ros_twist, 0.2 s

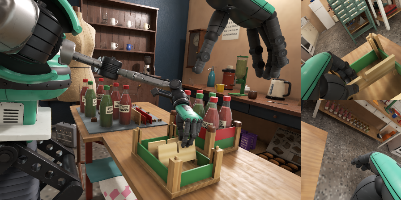R 355 -423 359, 0 1 -100, 94 -35 -1, 96, tips 15 -12 123, 21 106 124, 4 106 125, -13 107 122, -28 104 102. L 468 -173 97, -15 -23 -96, 5 97 -24, 1, tips 16 -38 125, 24 -55 125, 6 -53 125, -10 -43 56, -22 -42 51. Base. Camera 78 -663 368, 45 87 -21, 89 -45 6

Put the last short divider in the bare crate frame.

right_twist: {linear: {x: 0.000, y: 0.000, z: 0.000}, angular: {x: 0.00, y: 0.00, z: 0.00}}
right_gripper: {position: 0.096}
right_thumb: {thumb_x: 0.000, thumb_y: 0.000, thumb_z: 0.000}
right_index: {index_x: 0.000, index_y: 0.000, index_z: 0.000}
right_middle: {middle_x: 0.000, middle_y: 0.000, middle_z: 0.000}
right_ring: {ring_x: 0.000, ring_y: 0.000, ring_z: 0.000}
right_little: {little_x: 0.000, little_y: 0.000, little_z: 0.000}
left_twist: {linear: {x: -0.001, y: -0.028, z: 0.001}, angular: {x: 0.53, y: -0.01, z: -0.01}}
left_gripper: {position: 0.000}
left_thumb: {thumb_x: 0.000, thumb_y: 0.000, thumb_z: 0.000}
left_index: {index_x: 0.000, index_y: 0.000, index_z: 0.000}
left_middle: {middle_x: 0.000, middle_y: 0.000, middle_z: 0.000}
left_ring: {ring_x: 0.000, ring_y: 0.000, ring_z: 0.000}
left_little: {little_x: 0.000, little_y: 0.000, little_z: 0.000}
cmd_vel: {linear: {x: 0.000, y: 0.000}, angular: {z: 0.00}}
